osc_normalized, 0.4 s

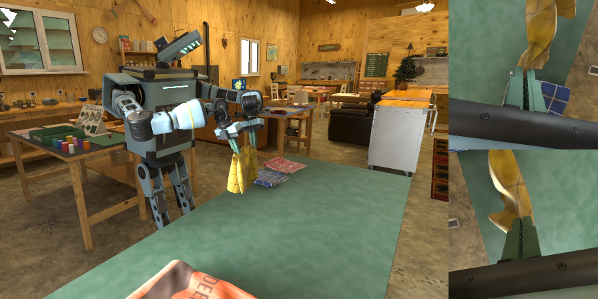R 518 -51 1035, 26 28 -92, 96 2 28, 2. L 518 88 1026, 27 -25 -93, -96 -2 -28, 3. Base. Camera 1147 -956 1374, -59 76 -29, 79 61 -2

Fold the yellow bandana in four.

[0.243, -0.039, -0.014, -0.012, -0.071, -0.019, 0.99, 0.253, -0.041, -0.014, -0.002, -0.079, -0.020, 0.98, 0.000, 0.000, 0.000]
